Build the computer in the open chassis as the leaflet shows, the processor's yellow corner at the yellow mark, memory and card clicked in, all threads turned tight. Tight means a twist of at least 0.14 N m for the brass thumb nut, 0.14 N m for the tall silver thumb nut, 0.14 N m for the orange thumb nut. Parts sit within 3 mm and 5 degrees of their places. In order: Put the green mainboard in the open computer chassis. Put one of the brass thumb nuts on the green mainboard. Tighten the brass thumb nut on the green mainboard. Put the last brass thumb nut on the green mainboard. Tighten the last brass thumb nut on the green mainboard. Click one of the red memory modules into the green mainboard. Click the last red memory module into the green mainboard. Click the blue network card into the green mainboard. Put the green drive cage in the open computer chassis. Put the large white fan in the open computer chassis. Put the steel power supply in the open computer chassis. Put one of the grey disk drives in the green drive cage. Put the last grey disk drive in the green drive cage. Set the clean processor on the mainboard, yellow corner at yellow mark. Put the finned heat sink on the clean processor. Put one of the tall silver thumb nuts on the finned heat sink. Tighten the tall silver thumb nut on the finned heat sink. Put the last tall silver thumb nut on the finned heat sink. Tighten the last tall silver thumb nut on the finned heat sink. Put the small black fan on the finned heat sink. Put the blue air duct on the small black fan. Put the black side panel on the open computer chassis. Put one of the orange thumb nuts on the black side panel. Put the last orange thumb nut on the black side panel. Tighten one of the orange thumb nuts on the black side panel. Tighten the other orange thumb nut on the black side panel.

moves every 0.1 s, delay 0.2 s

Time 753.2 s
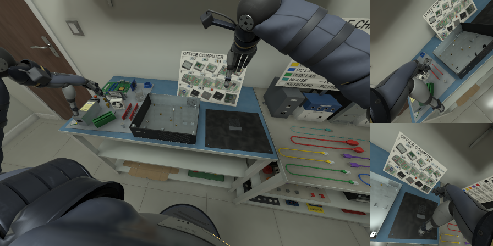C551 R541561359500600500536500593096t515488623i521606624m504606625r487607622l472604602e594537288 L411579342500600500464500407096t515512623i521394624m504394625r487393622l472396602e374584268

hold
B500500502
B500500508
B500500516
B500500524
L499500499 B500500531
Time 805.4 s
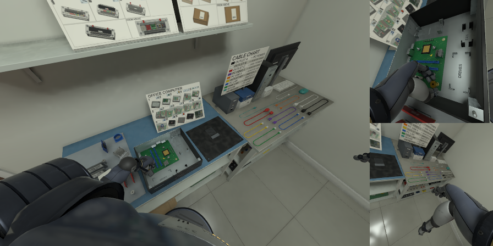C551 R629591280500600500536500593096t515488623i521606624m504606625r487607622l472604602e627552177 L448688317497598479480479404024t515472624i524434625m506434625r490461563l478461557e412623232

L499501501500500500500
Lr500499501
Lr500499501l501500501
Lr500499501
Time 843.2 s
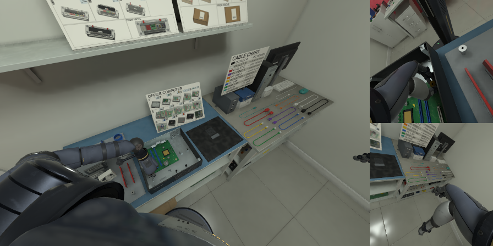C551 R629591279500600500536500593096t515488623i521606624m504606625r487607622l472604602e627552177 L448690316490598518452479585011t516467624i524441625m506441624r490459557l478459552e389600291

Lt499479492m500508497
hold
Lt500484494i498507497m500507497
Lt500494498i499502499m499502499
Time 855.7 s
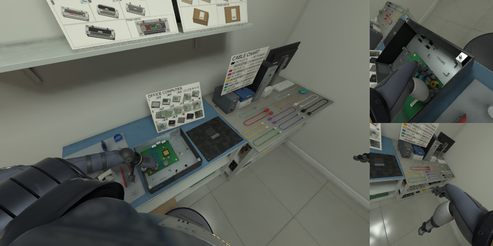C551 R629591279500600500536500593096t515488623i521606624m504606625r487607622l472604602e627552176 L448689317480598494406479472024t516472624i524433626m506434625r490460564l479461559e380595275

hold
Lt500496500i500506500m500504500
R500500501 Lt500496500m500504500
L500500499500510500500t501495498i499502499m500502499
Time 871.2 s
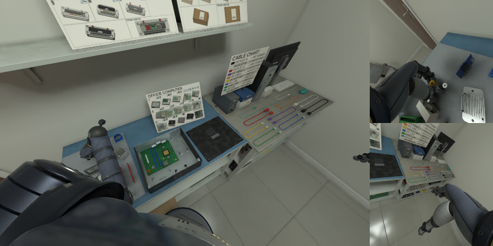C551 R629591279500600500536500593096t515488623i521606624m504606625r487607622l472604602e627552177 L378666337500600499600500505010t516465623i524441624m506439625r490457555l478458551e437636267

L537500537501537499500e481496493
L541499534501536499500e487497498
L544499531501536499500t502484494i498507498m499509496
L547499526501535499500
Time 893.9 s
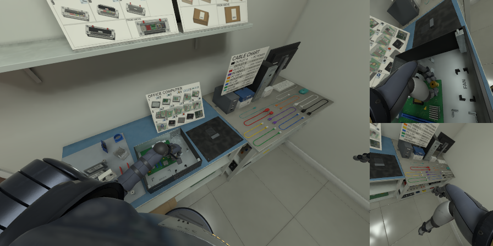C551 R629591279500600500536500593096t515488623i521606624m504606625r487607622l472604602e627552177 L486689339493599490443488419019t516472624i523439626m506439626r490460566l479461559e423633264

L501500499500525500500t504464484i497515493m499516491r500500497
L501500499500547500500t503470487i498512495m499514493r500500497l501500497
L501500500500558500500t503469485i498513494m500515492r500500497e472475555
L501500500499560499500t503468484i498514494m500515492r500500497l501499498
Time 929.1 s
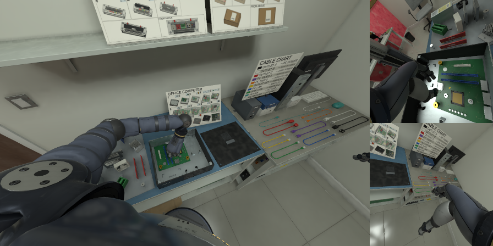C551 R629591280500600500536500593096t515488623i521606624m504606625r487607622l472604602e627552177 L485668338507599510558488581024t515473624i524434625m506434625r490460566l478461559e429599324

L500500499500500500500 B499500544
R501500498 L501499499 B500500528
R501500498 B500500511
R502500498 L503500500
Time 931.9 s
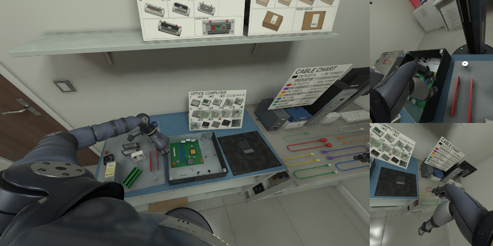C551 R629591279500600500536500593096t515488623i521606624m504606625r487607622l472604602e627552177 L465669337502600498412503547015t515468624i524438625m506438625r490460566l479461559e392593302

L484523499500466496500
L486526499500469497500
L489525498501474498500
L493520498501482499500
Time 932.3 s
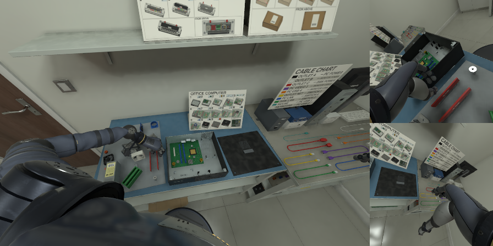C551 R629591279500600500536500593096t515488623i521606624m504606625r487607622l472604602e627552177 L458678337508600499400508497015t515468624i524438625m506438625r490460566l479461559e384589293

L495513499501489499500
L498507500500495499500
hold
L500500500
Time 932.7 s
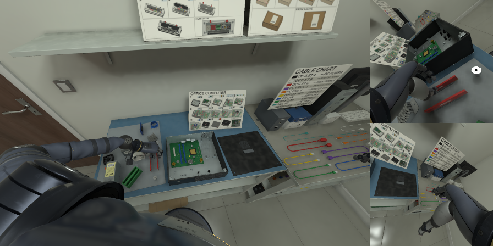C551 R629591279500600500536500593096t515488623i521606624m504606625r487607622l472604602e627552177 L456684337510600501403510478015t515468624i524438625m506438625r490460566l479461559e383590289

hold
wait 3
L500503500
L500506500501500500500
L501511500e504506501
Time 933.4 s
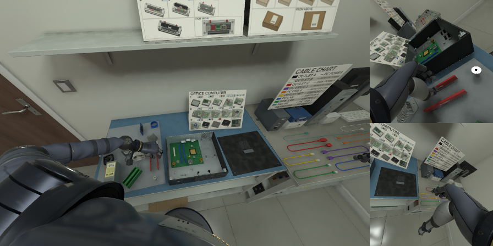C551 R629591279500600500536500593096t515488623i521606624m504606625r487607622l472604602e627552177 L456684337510600501403510478015t515468624i524438625m506438625r490460566l479461559e383591289

L500515500
L500514500
L500510500
L500504500
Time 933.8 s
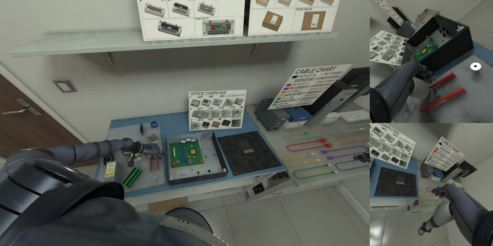C551 R629591279500600500536500593096t515488623i521606624m504606625r487607622l472604602e627552177 L456690337510599502403510478015t515468624i524438625m506438625r490460566l479461559e385595289

hold
hold
hold
Lt500496501i500504501m500505500
hold
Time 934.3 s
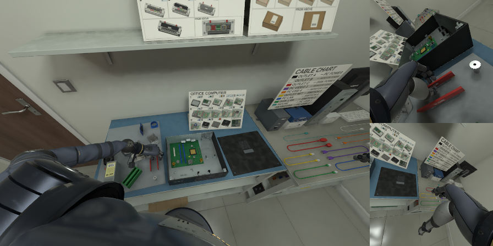C551 R629591279500600500536500593096t515488623i521606624m504606625r487607622l472604602e627552177 L456691337510599502403510479015t515468624i524438625m506438625r490460566l479461559e385596289

Lt500495500i499505500m500505500
Lt500493500i499507500m500505500
Li500506500m500505500
Li500506500m500503500
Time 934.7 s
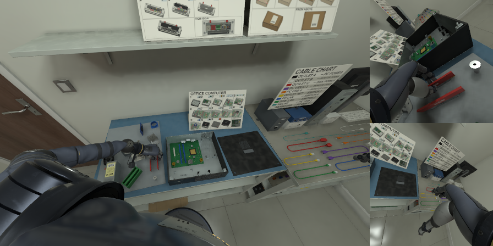C551 R629591279500600500536500593096t515488623i521606624m504606625r487607622l472604602e627552177 L456691337510599502403510479004t515463625i524443626m506444626r490460566l479461559e385596289

Lt501494497i499502498m500503498r500500499
L500501500t501489495i498504497m500504497r500500497l500500498
Lt502485494i498505497m499506497
Lm499506497r500500497l500500497
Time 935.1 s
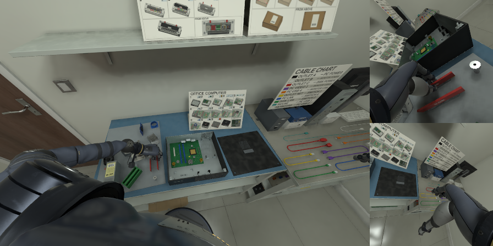C551 R629591279500600500536500593096t515488623i521606624m504606625r487607622l472604602e627552177 L456691337510600502403510479001t515462625i523446626m507446625r490460565l479461559e385596289

Li499506498r500500497
L500500500500499500500r500500497l501499498
Lr500500497l501499498
hold
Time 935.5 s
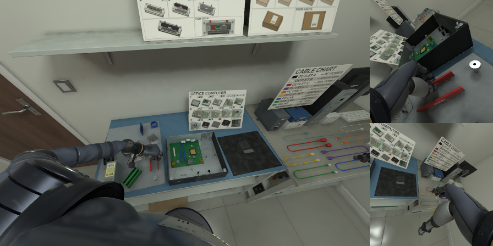C551 R629591279500600500536500593096t515488623i521606624m504606625r487607622l472604602e627552177 L456691337510599502403510478000t515461624i523445625m506446625r490460561l479460556e385596289

L500498500r500500497l500500498
L500496500
L502491500r500499498l500500498
L505483501500501500500
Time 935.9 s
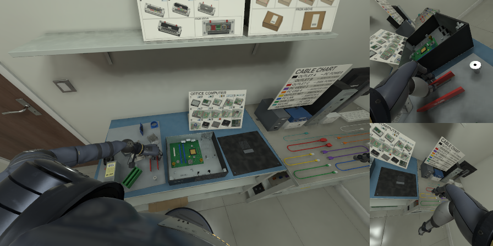C551 R629591279500600500536500593096t515488623i521606624m504606625r487607622l472604602e627552177 L456690337510600502403510478000t515461624i523446625m506446625r491460558l479460553e385595289

L509473503
L515464505500501500500r499499499l500499499
L522463507500501500500
L529465509500502500500
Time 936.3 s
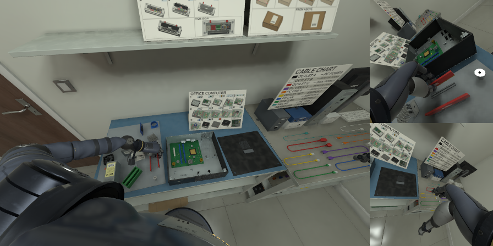C551 R629591279500600500536500593096t515488623i521606624m504606625r487607622l472604602e627552177 L460679338510600502403510479000t515461624i523445625m506446625r490459557l479459552e383588292

L535476511t501487496r500499499
L538491512500502499500
L539508512500502499500
L537523512500502500500
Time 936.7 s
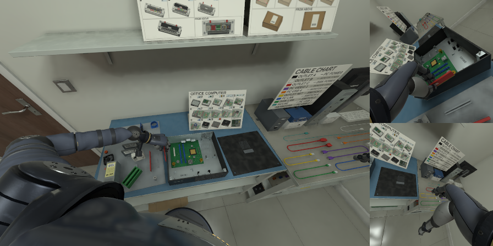C551 R629591279500600500536500593096t515488623i521606624m504606625r487607622l472604602e627552177 L474669343510599502402510481000t515461624i523445625m506446625r490458556l478459551e387590298

L533531510500502500500
L528531509
L521525506
L514517503500501500500
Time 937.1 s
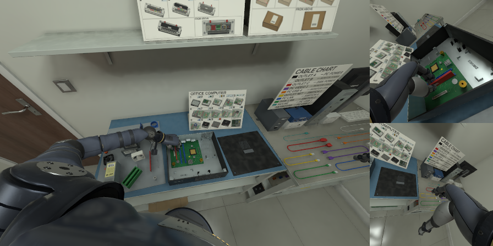C551 R629591279500600500536500593096t515488623i521606624m504606625r487607622l472604602e627552177 L488681347510599501402510484000t515461624i523445625m506446625r490458556l478459551e401604302

L507509502
L503503501
hold
L500500500501500500500
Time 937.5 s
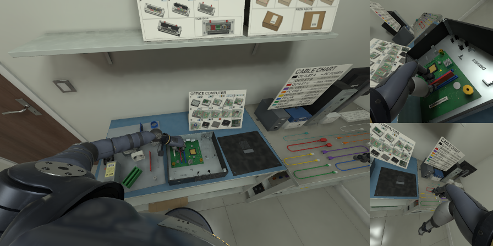C551 R629591279500600500536500593096t515488623i521606624m504606625r487607622l472604602e627552177 L493686348510599501402510485000t515461625i523445625m506446625r490458556l478459551e406608303

hold
hold
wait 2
L499501500
L499503501500501499500
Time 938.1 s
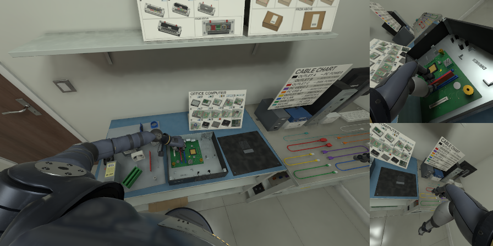C551 R629591279500600500536500593096t515488623i521606624m504606625r487607622l472604602e627552177 L493686348510599502402510485000t515461625i523445625m506446625r490458556l478459551e406608303

L499505501
L500506500
L500506500
L500504500
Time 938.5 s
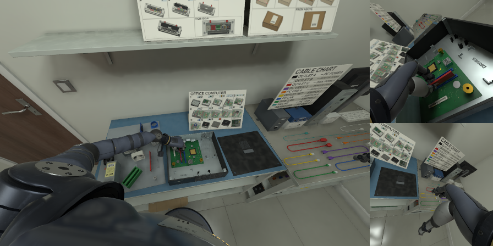C551 R629591279500600500536500593096t515488623i521606624m504606625r487607622l472604602e627552177 L492688349511599502402511486000t515461624i523445625m506446625r490458556l478459551e407609303

hold
hold
hold
hold
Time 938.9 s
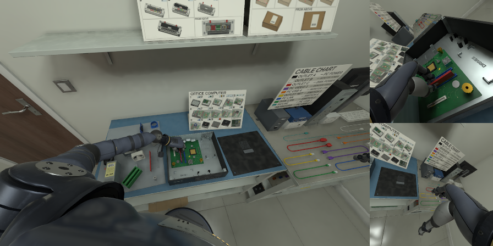C551 R629591279500600500536500593096t515488623i521606624m504606625r487607622l472604602e627552177 L492689349511599502402511486000t515461624i523445625m506446625r490458556l478459551e408610303

hold
L499502500t502478490i498511495m499511494r500499501
L499503500t505465481i496517492m499517490
L500504500t506462477i496519490m499519488r500499500
L500506500i497520490
L499508501t506463478m499520488
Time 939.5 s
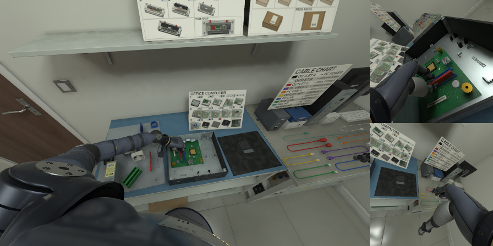C551 R629591280500600500536500593096t515488623i521606624m504606625r487607622l472604602e627552177 L492689349511599502402511486000t514459624i520445625m505446625r490457557l478459551e408610303

L499510500
L499512500
Lt506463478m498519489
L499510500
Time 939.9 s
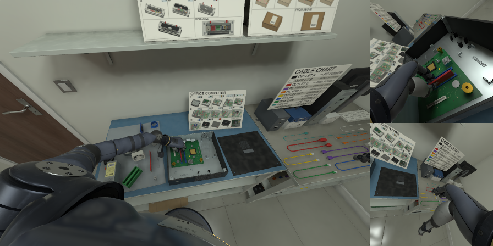C550 R629591280500600500536500593096t515488623i521606624m504606625r487607622l472604602e627552178 L493690350512599503402512486000t515459623i523446625m507446625r490457557l478459551e408611303

L499507500
L499503500e499497503
L499499500
L499497500
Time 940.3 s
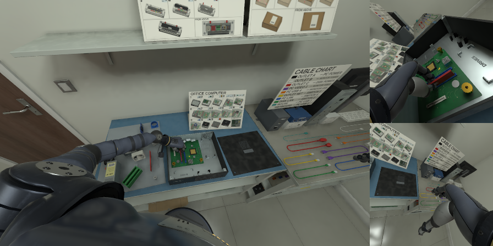C551 R629591280500600500536500593096t515488623i521606624m504606625r487607622l472604602e627552177 L493690349512599502402512486000t515459623i523446625m507446625r490457557l478459551e408610303

L500496500
L500495500
hold
hold
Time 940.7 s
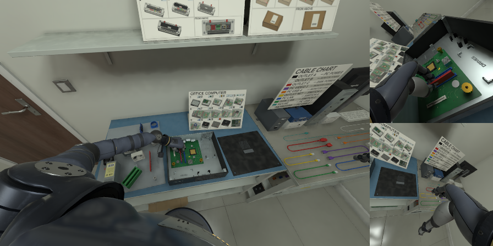C551 R629591279500600500536500593096t515488623i521606624m504606625r487607622l472604602e627551176 L492689348511599502402511486000t515459624i523446625m507446625r490457557l478459551e407609303

Lt502480491i498511496m499510495
Lt500499500i500500501m500501500
Lt500501500i500499500m500499500
L499496500t500502499i500497499m500497499
L499497499t500502499i500496499m500496499
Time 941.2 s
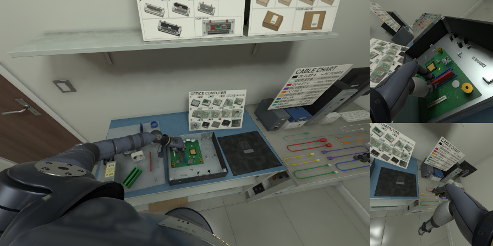C551 R629591279500600500536500593096t515488623i521606624m504606625r487607622l472604602e627552177 L493688349511599502402511486003t515462624i523444626m507444626r490457557l478459551e407609303

L500497499t500506500i500493500m500493500r500501502l500501501
L500494499t500507501i500495500r500502503l500501504
L499491499t500505501r500501503l500501503
L499491499r500501507l501501505
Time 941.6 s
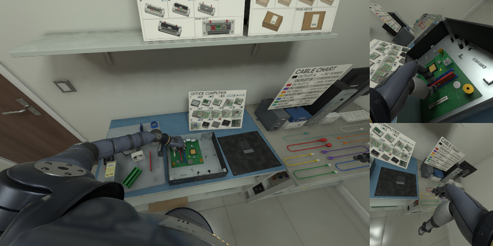C551 R629591279500600500536500593096t515488623i521606624m504606625r487607622l472604602e627552177 L492686349511599502402511486014t515467624i523438625m507438625r490458558l478459553e406608303

L500493500l501501504
L500496500r500501505l501501504
Li501500500l500500502
hold
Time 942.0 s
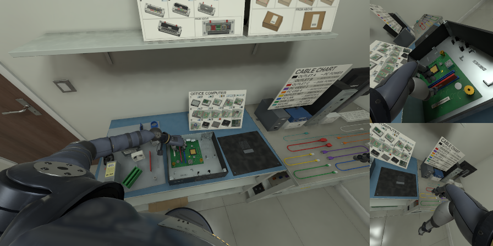C551 R629591279500600500536500593096t515488623i521606624m504606625r487607622l472604602e627552177 L492683349511599502402511486017t515469625i523437625m507437626r490459565l479461558e405606304

hold
Le501505496
Le503513489
Le506519483
Le509521480
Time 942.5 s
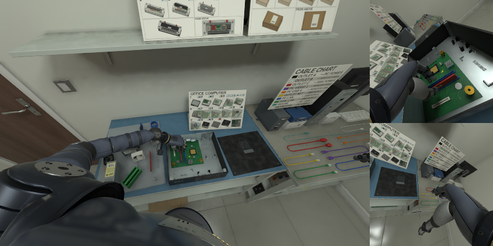C551 R629591279500600500536500593096t515488623i521606624m504606625r487607622l472604602e627552177 L492683349511599502402511486017t515469625i524437625m507437626r490460566l479461559e405609301

L500500500e511521479
Le513521479
Le515521479
Le518521479
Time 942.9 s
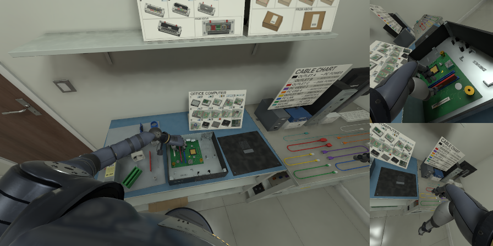C551 R629591279500600500536500593096t515488623i521606624m504606625r487607622l472604602e627552177 L492683349511599502402511486017t515469625i524437625m507437626r490460566l479461559e410618293

Le521521479
Le524520480
Le526518481
Le528516482
